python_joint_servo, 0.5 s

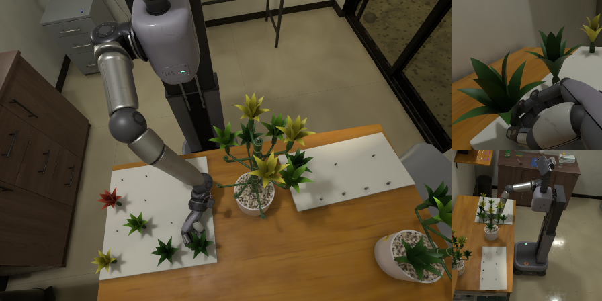R joints 86 -5 29 71 35 69 36, 621 -18 29, 82 28 -50, 32 -95 0, 10, tips 13 26 105, 21 48 106, 6 49 106, -9 34 55. Torso joints 837. Base. Camera 712 122 807, -48 -1 -88, 14 99 -9
arm.servo_j([1.505, -0.093, 0.513, 1.239, 0.616, 1.206, 0.622])
arm.gripper.move(0.010)
arm.move_thumb(0.013, 0.026, 0.105)
arm.move_index(0.021, 0.048, 0.106)
arm.move_middle(0.006, 0.049, 0.106)
arm.move_ring(-0.009, 0.034, 0.055)
torso.move(0.837)
base.move(0.000, 0.000, 0.000)

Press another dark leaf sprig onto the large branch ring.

arm.servo_j([1.538, -0.085, 0.522, 1.278, 0.624, 1.215, 0.618])
arm.gripper.move(0.000)
arm.move_thumb(0.014, 0.036, 0.101)
arm.move_index(0.019, 0.041, 0.104)
arm.move_middle(0.005, 0.044, 0.103)
arm.move_ring(-0.009, 0.034, 0.052)
